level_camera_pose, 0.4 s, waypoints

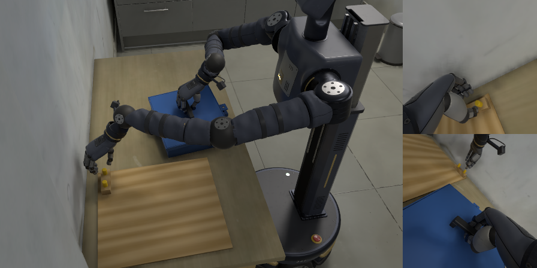R -48 955 1141, -5 100 4, -92 -3 -38, 0, tips 17 41 121, 21 54 124, 4 49 122, -12 53 121, -26 60 109. L -337 957 866, 0 100 0, 95 0 32, 30, tips 15 -24 124, 21 -69 125, 4 -69 126, -12 -70 122, -28 -72 110. Base. Camera 1040, 0 69 73, 100 0 0
R488739535495600504408497462000t500500500i500500500m500500500r500500500l500500500 L416739466500600500595500532030t500500500i500500500m500500500r500500500l500500500 B500500500

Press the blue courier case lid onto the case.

R489740537494600501408495462000t501532482i499479490m500496497r501497498l499497500 Lm500501500
